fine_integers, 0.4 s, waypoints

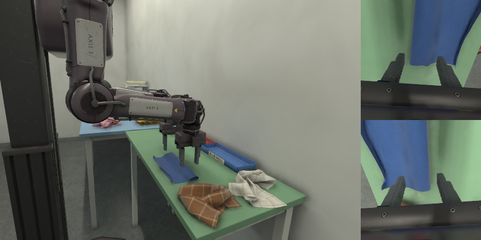R 392 -139 57, 0 0 -100, 100 -1 0, 54. L 394 38 57, 0 0 -100, -100 0 0, 54. Base. Camera 58 -721 365, 43 88 -21, 90 -44 3
39194,-13919,5733,-22308,-22062,-17,5368,39393,3815,5706,-22177,22248,-23,5450,0,0,0

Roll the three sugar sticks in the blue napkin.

39121,-13879,1463,-22304,-22058,-7,5368,39489,3808,1378,-22183,22254,-16,5450,-3,5,-2
